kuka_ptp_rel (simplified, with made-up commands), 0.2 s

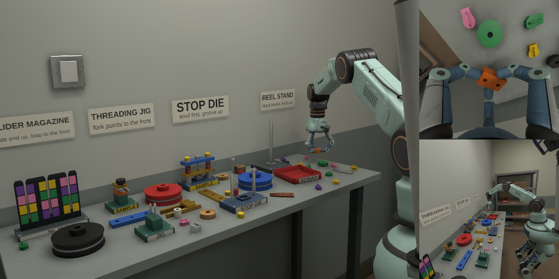R joints 41 47 60 6 66 -66, 473 -420 43, 0 0 -100, 92 38 0, 31, tips 0 -23 131, 21 10 132, -21 11 132. Torso joints 259. Base. Camera -243 922 414, 70 -69 -20, -71 -70 -4

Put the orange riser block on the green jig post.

PTP_REL {A1 -1.03, A2 -4.82, A3 2.37, A4 -0.22, A5 2.18, A6 2.21}
GRIP(16.1)
